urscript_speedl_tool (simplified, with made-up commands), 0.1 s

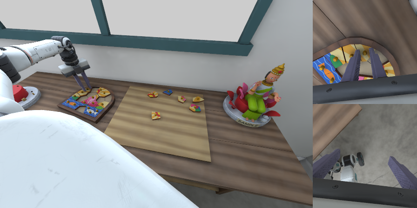R 443 311 -89, 0 100 0, 49 0 -87, 128. L -433 457 563, 0 100 0, 66 0 75, 24. Base. Head 36 47. Camera 495, 0 73 68, 100 0 0

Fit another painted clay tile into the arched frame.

right: speedl(in_tool([0.000, 0.000, 0.000, 0.00, 0.00, 0.00]), a=5)
right: rq_move(0)
left: speedl(in_tool([-0.001, 0.001, -0.079, 0.00, 0.00, 0.00]), a=5)
left: rq_move(207)
set_base([0.000, 0.000, 0.00])
set_head([0.00, 0.00])
